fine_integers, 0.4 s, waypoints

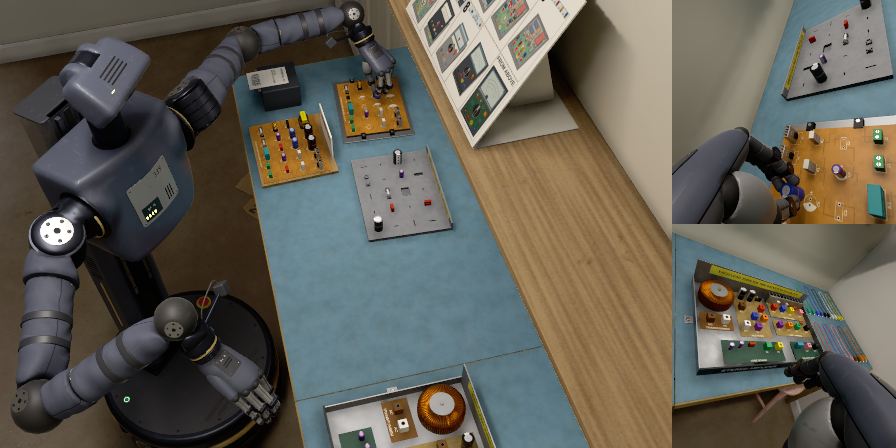R 544 -277 224, 0 0 -100, 100 0 0, 96, tips 15 -12 123, 21 106 124, 4 106 125, -13 107 122, -28 104 102. L 277 736 74, 1 -1 -100, -96 26 -2, 7, tips 15 -35 124, 24 -56 126, 6 -59 125, -10 -43 56, -22 -42 51. Base. Camera 1069 -729 1486, -35 53 -77, 87 50 -6
54426,-27656,22424,-22208,-22217,4,9600,1496,-1203,12307,2111,10565,12424,395,10633,12532,-1254,10669,12162,-2815,10436,10223,27690,73566,7400,-19028,24936,-244,729,1475,-3494,12421,2430,-5566,12574,602,-5882,12545,-986,-4269,5570,-2200,-4201,5069,0,0,0

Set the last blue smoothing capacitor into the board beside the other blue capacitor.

54395,-27710,22420,-22207,-22214,2,9600,1492,-1200,12307,2113,10562,12425,393,10631,12533,-1256,10666,12164,-2816,10434,10224,27527,73772,5432,-18940,25005,-175,0,1675,-4694,12021,2230,-4866,12274,602,-5182,12245,-1013,-4204,5633,-2164,-4202,5063,2,0,0
